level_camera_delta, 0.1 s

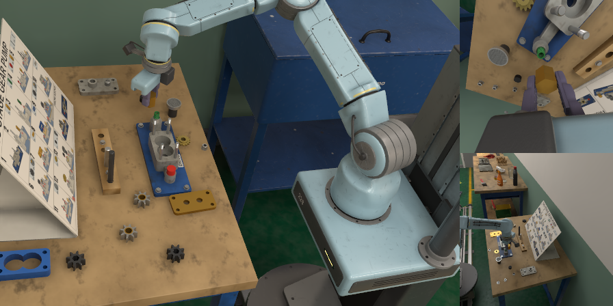R -22 965 1161, 0 100 1, -45 0 -89, 28. Camera 1071, 12 69 71, 98 -17 0

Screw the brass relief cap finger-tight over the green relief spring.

R514501493499480499472
